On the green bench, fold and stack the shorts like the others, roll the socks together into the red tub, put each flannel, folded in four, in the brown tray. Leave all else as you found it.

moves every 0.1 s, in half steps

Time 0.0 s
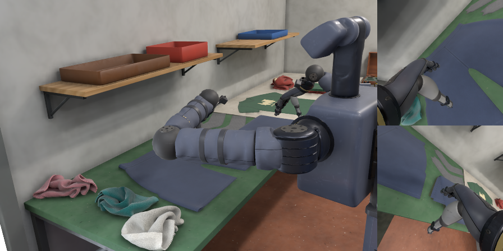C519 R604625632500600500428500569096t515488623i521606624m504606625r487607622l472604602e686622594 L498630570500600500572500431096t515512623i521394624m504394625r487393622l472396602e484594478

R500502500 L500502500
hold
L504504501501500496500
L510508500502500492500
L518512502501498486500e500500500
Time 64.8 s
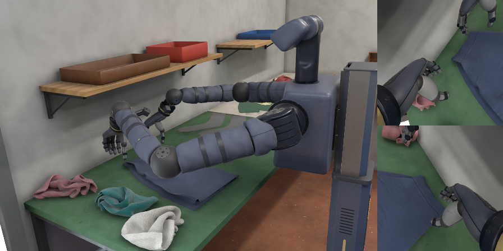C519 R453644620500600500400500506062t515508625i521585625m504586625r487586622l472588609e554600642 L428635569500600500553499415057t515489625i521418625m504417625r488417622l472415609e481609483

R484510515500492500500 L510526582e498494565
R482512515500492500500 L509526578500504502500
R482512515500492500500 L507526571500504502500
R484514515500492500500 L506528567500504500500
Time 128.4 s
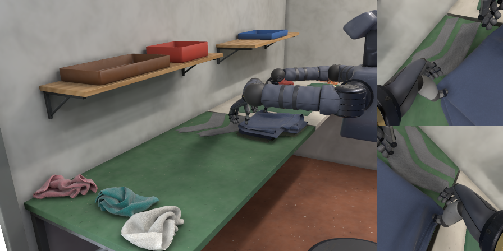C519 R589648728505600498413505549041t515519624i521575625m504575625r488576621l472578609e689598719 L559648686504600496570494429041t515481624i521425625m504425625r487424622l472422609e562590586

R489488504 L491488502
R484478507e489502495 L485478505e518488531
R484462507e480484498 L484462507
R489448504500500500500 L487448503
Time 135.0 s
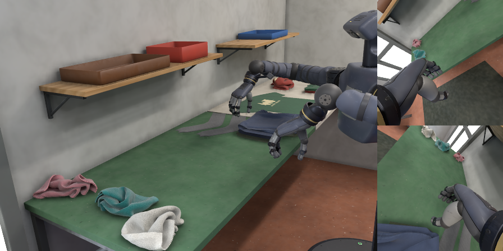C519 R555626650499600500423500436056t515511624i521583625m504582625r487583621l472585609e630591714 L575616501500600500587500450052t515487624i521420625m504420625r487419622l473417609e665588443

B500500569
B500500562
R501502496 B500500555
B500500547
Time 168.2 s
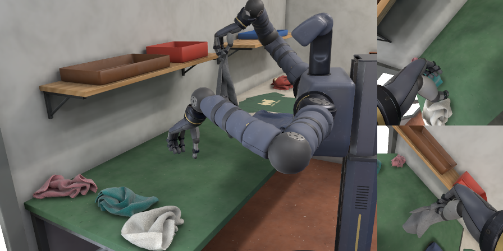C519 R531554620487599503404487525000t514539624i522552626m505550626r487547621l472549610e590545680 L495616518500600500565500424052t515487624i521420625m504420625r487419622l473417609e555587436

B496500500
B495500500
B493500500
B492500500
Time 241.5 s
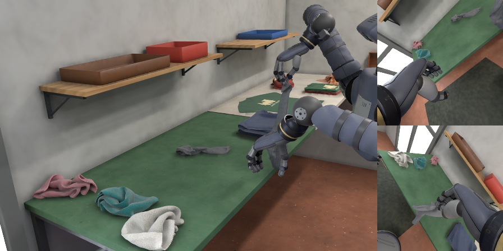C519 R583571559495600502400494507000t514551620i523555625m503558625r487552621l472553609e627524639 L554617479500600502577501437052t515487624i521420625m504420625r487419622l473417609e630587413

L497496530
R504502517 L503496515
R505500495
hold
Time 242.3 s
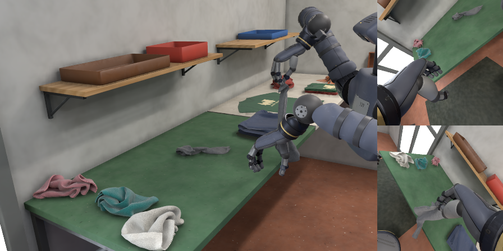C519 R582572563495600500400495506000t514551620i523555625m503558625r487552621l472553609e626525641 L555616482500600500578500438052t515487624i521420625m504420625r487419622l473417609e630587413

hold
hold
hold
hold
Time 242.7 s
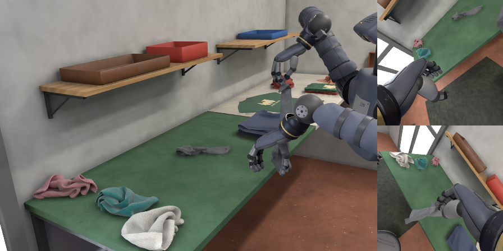C519 R582572562495600500400495506000t514551620i523555625m503558625r487552621l472553609e626525641 L555616481500600500578500438052t515487624i521420625m504420625r487419622l473417609e630587413

hold
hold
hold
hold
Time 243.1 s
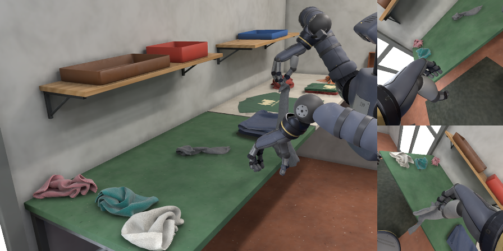C519 R582572563495600500400495506000t514551620i523555625m503558625r487552621l472553609e626525641 L555616482500600500578500438052t515487624i521420625m504420625r487419622l473417609e630587413

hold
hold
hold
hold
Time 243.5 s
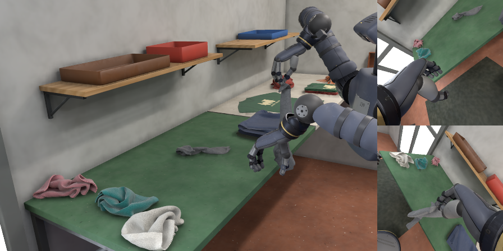C519 R582572563495600500400495506000t514551620i523555625m503558625r487552621l472553609e626525641 L555616482500600500578500438052t515487624i521420625m504420625r487419622l473417609e630587413

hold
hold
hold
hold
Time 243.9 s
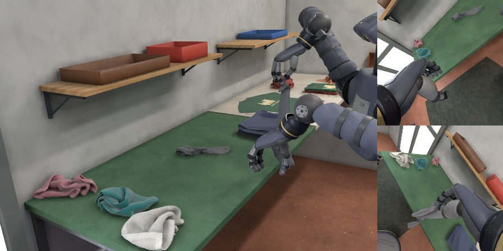C519 R582572563495600500400495506000t514551620i523555625m503558625r487552621l472553609e626525641 L555616482500600500578500438052t515487624i521420625m504420625r487419622l473417609e630587413

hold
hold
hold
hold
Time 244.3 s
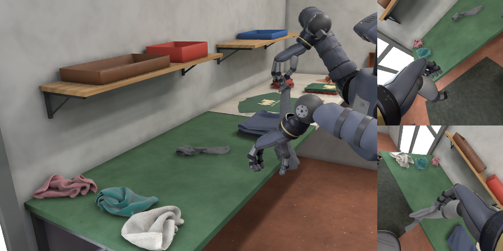C519 R582572563495600500400495506000t514551620i523555625m503558625r487552621l472553609e626525641 L555616482500600500578500438052t515487624i521420625m504420625r487419622l473417609e630587413

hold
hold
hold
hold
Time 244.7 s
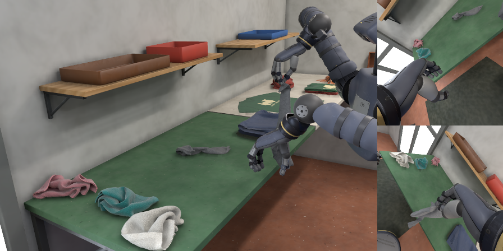C519 R582572563495600500400495506000t514551620i523555625m503558625r487552621l472553609e626525641 L555616482500600500578500438052t515487624i521420625m504420625r487419622l473417609e630587413

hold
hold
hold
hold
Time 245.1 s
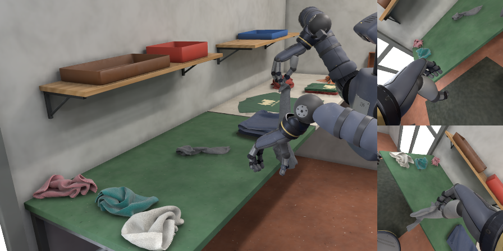C519 R582572563495600500400495506000t514551620i523555625m503558625r487552621l472553609e626525641 L555616482500600500578500438052t515487624i521420625m504420625r487419622l473417609e630587413

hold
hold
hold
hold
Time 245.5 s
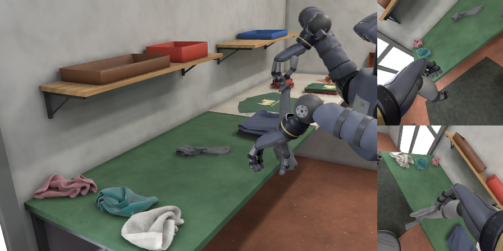C519 R582572563495600500400495506000t514551620i523555625m503558625r487552621l472553609e626525641 L555616482500600500578500438052t515487624i521420625m504420625r487419622l473417609e630587413

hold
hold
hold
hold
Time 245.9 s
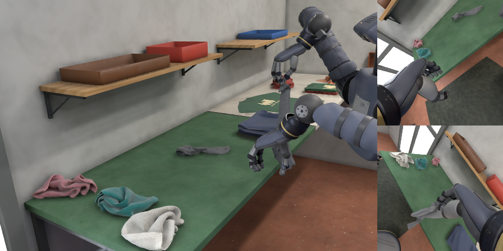C519 R582572563495600500400495506000t514551620i523555625m503558625r487552621l472553609e626525641 L555616482500600500578500438052t515487624i521420625m504420625r487419622l473417609e630587413

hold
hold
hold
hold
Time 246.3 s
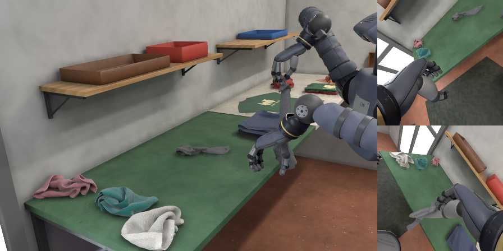C519 R582572563495600500400495506000t514551620i523555625m503558625r487552621l472553609e626525641 L555616482500600500578500438052t515487624i521420625m504420625r487419622l473417609e630587413

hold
R500520500
R500540500500500498500
R498548500
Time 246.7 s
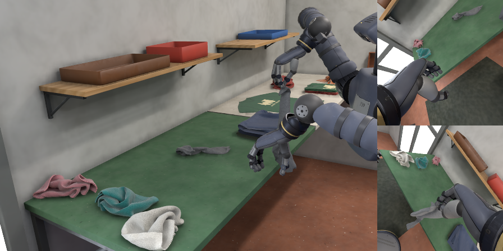C519 R582576563495600500400495506000t514551620i523555625m503558625r487552621l472553609e624525641 L555616482500600500578500438052t515487624i521420625m504420625r487419622l473417609e630587413

R498548498500500498500
R500548498498500498500
R500550500498500498500
R500550500500500498500e491504496
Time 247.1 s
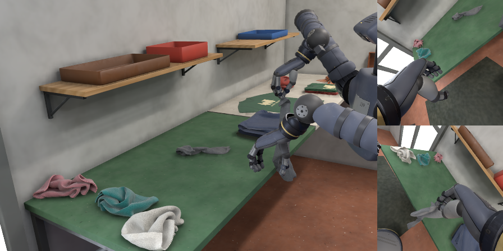C519 R582586563497600500400497506000t514551620i523555625m503558625r487552621l472553609e621527641 L555616482500600500578500438052t515487624i521420625m504420625r487419622l473417609e630587413

R498550498500500498500e490502492
R498552498501500496500e487504493
R498554498
R498554500500500498500
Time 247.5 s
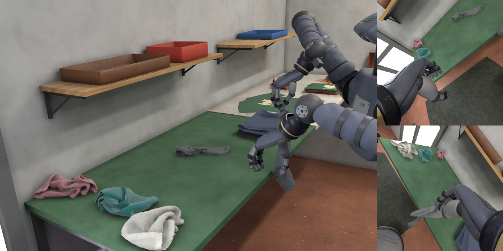C519 R582596562499600500400499506000t514551620i523555625m503558626r487552621l472553609e617528639 L555616482500600500578500438052t515487624i521420625m504420625r487419622l473417609e630587413

R498556500498500498500
R498558500
R498560498
R496564499e475508482
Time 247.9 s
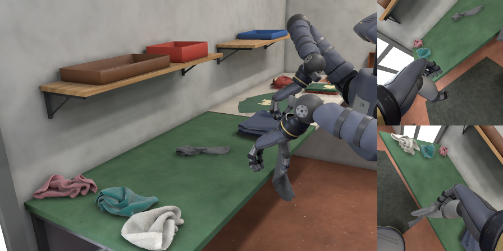C519 R582608562500600500400500506000t514551620i523555625m503558626r487552621l472553609e611531636 L555616482500600500578500438052t515487624i521420625m504420625r487419622l473417609e630587413

R492566498e474510480
R490566500
R487566501
R485564501
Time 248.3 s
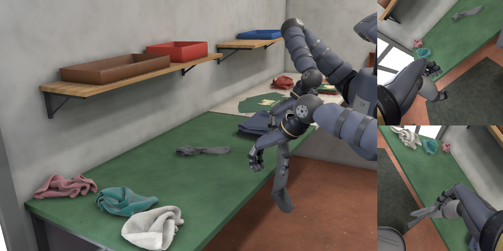C519 R580620562500600500400500506000t514551620i523555625m503558626r487552621l472553609e604535632 L555616482500600500578500438052t515487624i521420625m504420625r487419622l473417609e630587413

R484564500
R477562501e471526485
R467562503e472530488
R456562503e471534492
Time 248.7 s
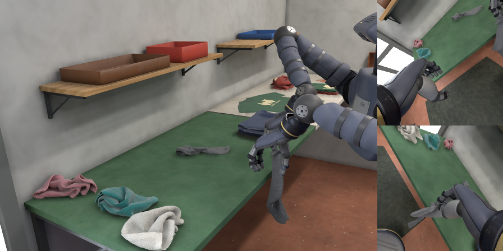C519 R575635563500600500400500506000t514551620i523555625m503558626r487552621l472553609e596543628 L555616482500600500578500438052t515487624i521420625m504420625r487419622l473417609e630587413

R448560503
R442550503
R440540503
R438530503
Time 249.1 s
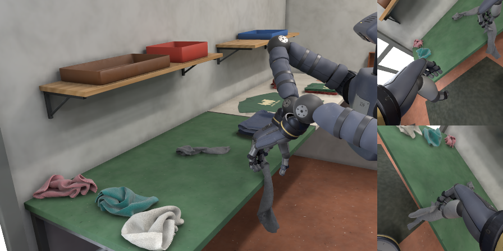C519 R563646563500600500400500506000t514551620i523555625m503558626r487552621l472553609e590551628 L555616482500600500578500438052t515487624i521420625m504420625r487419622l473417609e630587413

R439524505e494512501
R460514503e500502498
Re502498498
hold
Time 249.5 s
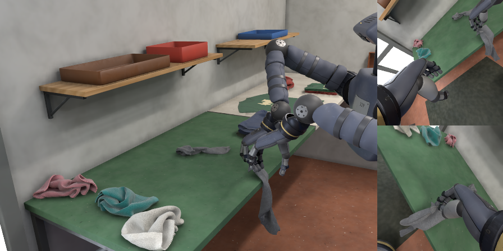C519 R554649564500600500400500506000t514551620i523555625m503558626r487552621l472553609e589554627 L555616482500600500578500438052t515487624i521420625m504420625r487419622l473417609e630587413

hold
hold
hold
R469508501e498510510
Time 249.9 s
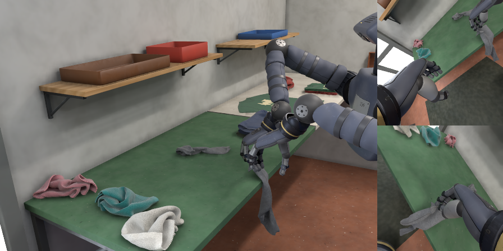C519 R554648564500600500400500506000t514551620i523555625m503558626r487552621l472553609e589554627 L555616482500600500578500438052t515487624i521420625m504420625r487419622l473417609e630587413

R438514503e490534516
R423516505e488536510
R425514506
R427508504
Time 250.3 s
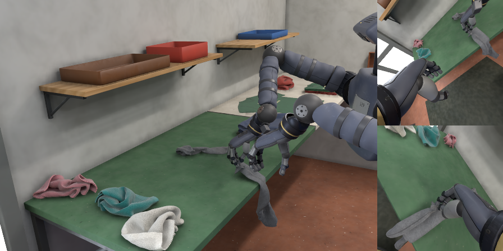C519 R540651565500600500400500506000t514551620i523555625m503558626r487552621l472553609e586561629 L555616482500600500578500438052t515487624i521420625m504420625r487419622l473417609e630587413

R430506503
R432504503e490528500
R432506503e490532500
R433506506
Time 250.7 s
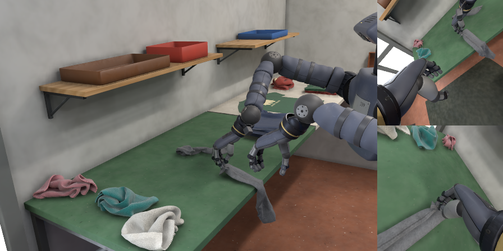C519 R525652566501600500400501506000t514551620i523555625m503558626r487552621l472553609e584568628 L555616482500600500578500438052t515487624i521420625m504420625r487419622l473417609e630587413

R436504504
R438504503
R438504503
R440504503
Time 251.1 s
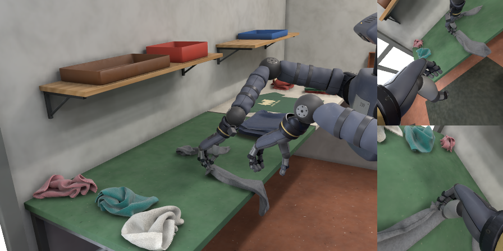C519 R511652566500600500400500506000t514551620i523555625m503558626r487552621l472553609e581573624 L555616481500600500578500438052t515487624i521420625m504420625r487419622l473417609e630587413

R442504503
R444504502e490530481
R446506502501500504500e492530482
R448508505501500506500
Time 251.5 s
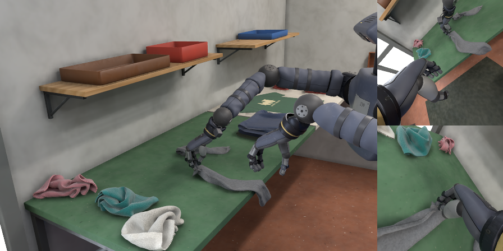C519 R499653567500600500400500506000t514551620i523555625m503558626r487552621l472553609e579580620 L555616482500600500578500438052t515487624i521420625m504420625r487419622l473417609e630587413

R450508503500500510500
R452508502500500510500
R452510502502500511500
R454512502502500511500
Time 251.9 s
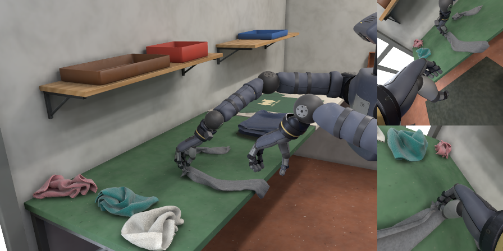C519 R489654568493600501400493505000t514551620i523555625m503558626r487552621l472553609e577586614 L555616482500600500578500438052t515487624i521420625m504420625r487419622l473417609e630587413

R456514503500500510500
R456512503500500510500
R454512502500500510500
R455512500500500510500
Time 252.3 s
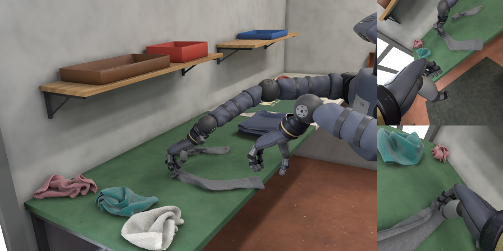C519 R479656568487599501401487505000t514551620i523555625m503558626r487552621l472553609e577593607 L555616482500600500578500438052t515487624i521420625m504420625r487419622l473417609e630587413

R461512501500502508500
R475508501501502506500
hold
hold
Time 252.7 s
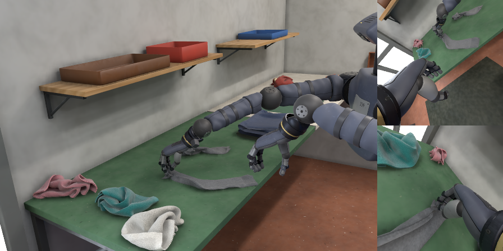C519 R473658568483598501402483506000t514551620i523555625m503558626r487552621l472553609e577598600 L555616481500600500578500438052t515487624i521420625m504420625r487419622l473417609e630587413

hold
hold
R500498500t506528482i497479490
R500490500t505519489i497485493m502490495r500502500l500502500
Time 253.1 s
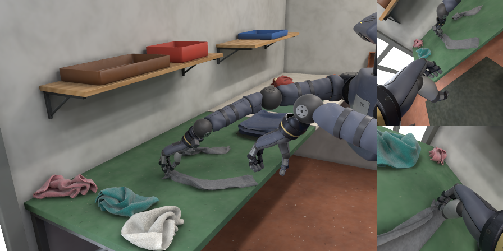C519 R473658569482598501402482506000t514551620i523555625m503558626r487552621l472553609e577598601 L555616482500600500578500438052t515487624i521420625m504420625r487419622l473417609e630587413

R500480500t502493501i499501498m501502498r500510501l499508500e497490512
R500476500t501471505i500516501m501515500r500521501l499519500e497492512
R500484500t502466505i500520501m501516500r500518500l500517500
Rt502469503i499518501m501514500r500512499l500512500
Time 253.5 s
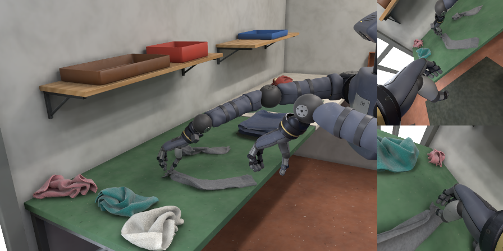C519 R474653569482598501402482506024t515530624i521568625m504569625r487569622l471569610e577596603 L555616482500600500578500438052t515487624i521420625m504420625r487419622l473417609e630586412

Rt501488500i499507500m500505500r500505499l501508500
R498502500t500498500r500503500
Rt500503500i500498500
hold
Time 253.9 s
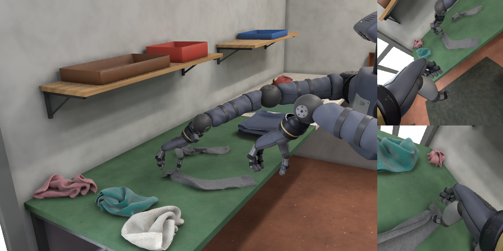C519 R473653569482598501402482506041t515518624i521575625m504575625r487574621l472577610e577596603 L555616481500600500578500438052t515487624i521420625m504420625r487419622l473417609e630586412

R502500500500500498500t500501500i501500500
R516480512501498496500
R530460523500496492500t500499500i500501500m500501500r500501500l500501500
R540456533500496490500
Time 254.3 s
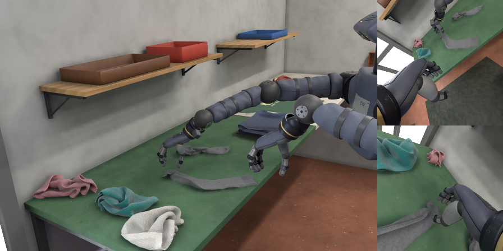C519 R476649571485599501401485505040t515519624i521575625m504575625r487575622l472577610e577592610 L555616481500600500578500438052t515487624i521420625m504420625r487419622l473417609e630586412

R545466537498494489500
R550480542498492491500
R555494549500492492500e525464588
R561502559501492494500
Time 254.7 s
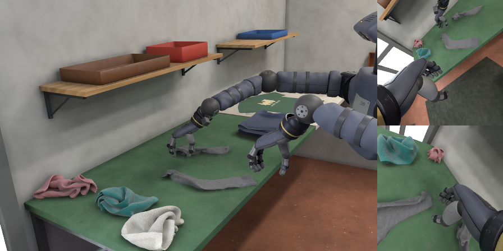C519 R487644580491600500400491500042t515518624i521575625m504575625r487575622l472578610e580585627 L555616481500600500578500438052t515487624i521420625m504420625r487419622l473417609e630586412

R567502566501492494500
R574502572500490492500
R577502579500490492500t500499500i500501500r500501500l500501499
R576504581500490492500e561484592
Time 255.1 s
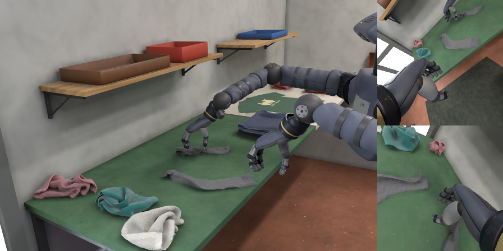C519 R502644595495600500400495493042t515518624i521575625m504575625r487576622l472578610e590582648 L555616482500600500578500438052t515487624i521420625m504420625r487419622l473417609e630587413

R575502578500490492500l500501500e565488584
R571502575499490494500e569488577
R566504572501490494500e565496566
R557510566501492496500e563502557
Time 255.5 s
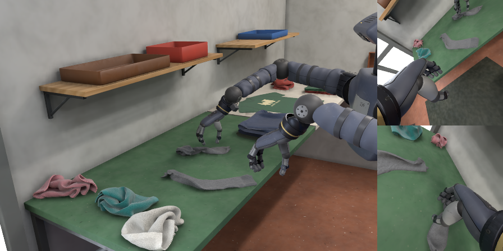C519 R517643611499600500401499486043t515518624i521576625m504575625r487576622l472579609e604581665 L555616482500600500578500438052t515487624i521420625m504420625r487419622l473417609e630587413

R550520558500494498500e557508548
R544534553500496500500e552512540
R539542548500496500500
R537548545
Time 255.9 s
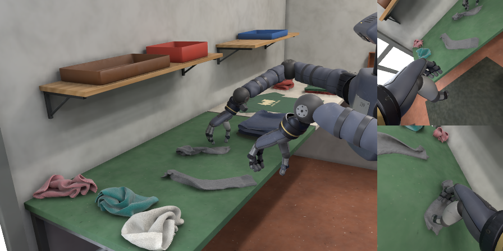C519 R527649623499600500402499483043t515518624i521576625m504575625r487576622l472579609e615584674 L555616482500600500578500438052t515487624i521420625m504420625r487419622l473417609e630587413

R532546540500498500500
R519530525
hold
hold
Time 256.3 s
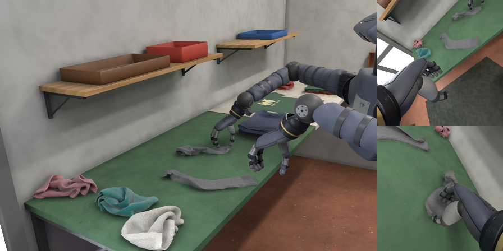C519 R532655629499600500402499482043t515518624i521576625m504575625r487576621l472579610e620587677 L555616482500600500578500438052t515487624i521420625m504420625r487419622l473417609e630587413

R498502498
hold
R496508499
R494514501
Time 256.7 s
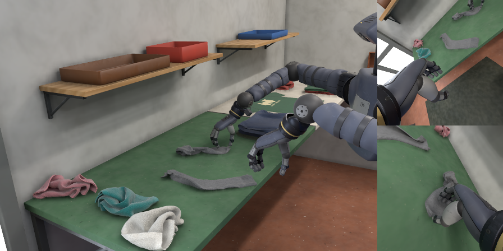C519 R531656629499600500402499482043t515518624i521576625m504575625r487576622l472579610e620587677 L555616482500600500578500438052t515487624i521420625m504420625r487419622l473417609e630587413

R492516500
R492516498
hold
hold
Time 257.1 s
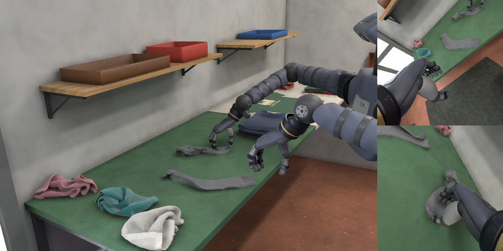C519 R530658629499600500402499482043t515518624i521576625m504575625r487576622l472579610e618588676 L555616482500600500578500438052t515487624i521420625m504420625r487419622l473417609e630587413

hold
R500504500
R500508500
R500512500
R500512500
